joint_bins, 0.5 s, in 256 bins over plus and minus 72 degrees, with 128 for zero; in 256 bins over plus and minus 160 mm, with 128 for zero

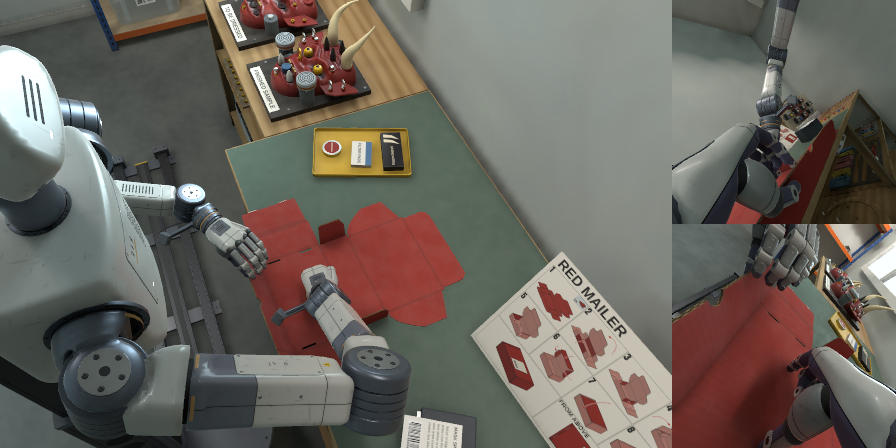R joints 76 20 -130 95 35 -13 29, 418 14 15, 13 0 -99, 5 100 0, 67, tips 14 -9 124, 13 101 124, 6 44 73, -10 40 64, -22 39 58. L joints -33 26 -7 108 118 -50 -111, 286 104 74, 32 -67 -67, -29 61 -74, 25, tips 18 -28 123, 21 -66 124, 4 -71 124, -12 -71 122, -28 -73 109. Torso joints 869. Camera 254 -497 1181, 20 50 -84, 93 -37 0

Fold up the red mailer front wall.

128 128 128 128 128 128 128 172 128 127 127 128 128 128 128 128 128 128 128 128 128 128 128 153 144 109 131 92 147 178 77 126 148 136 129 121 131 128 127 130 128 130 128 128 130 128 128
